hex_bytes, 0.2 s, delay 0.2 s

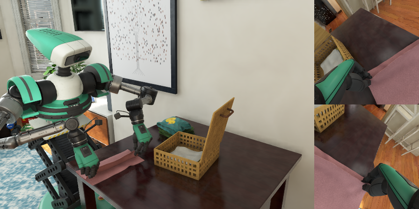R -279 572 854, -13 96 26, 65 28 -70, 0, tips 13 40 125, 24 48 125, 2 47 125, -10 43 56, -22 42 51. L -111 573 1016, -26 95 16, -64 -29 71, 0, tips 14 -41 125, 24 -49 125, 4 -48 126, -10 -43 56, -22 -42 51. Camera 1352, -1 32 95, 100 3 0

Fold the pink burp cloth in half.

7FD8148257B47FE7FAFFF8008008008008008008008008008008008008008008007F67CA81B84F7F57FAFFF800800800800800800800800800800800800800800800
